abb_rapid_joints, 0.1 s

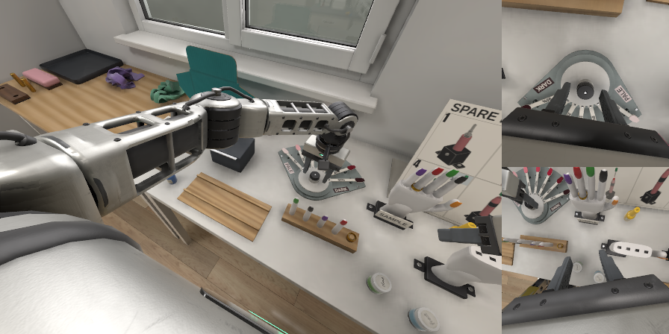R joints 49 73 -49 138 69 -83 43, 366 -240 210, 35 12 -93, 31 -95 0, 50. L joints 72 1 -90 49 -104 78 -141, 531 10 49, 0 0 -100, 18 98 0, 55. Torso joints 464. Base. Head 26 50. Camera 109 33 532, 57 28 -77, 43 -90 0
T_ROB_R: MoveAbsJ [49.1,73.0,-49.3,138.2,68.7,-82.6,42.5], vmax, fine, tool0;
T_ROB_R: g_MoveTo 49.9;
T_ROB_L: MoveAbsJ [71.5,1.4,-89.8,49.0,-104.0,77.8,-141.4], vmax, fine, tool0;
T_ROB_L: g_MoveTo 54.5;
Set_torso [464.4];
Set_base [0.0,0.0,0.0];
Set_head [25.7,50.5];

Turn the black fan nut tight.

T_ROB_L: MoveAbsJ [72.3,1.9,-89.6,50.2,-103.7,78.6,-141.0], vmax, fine, tool0;
Set_head [25.6,50.5];
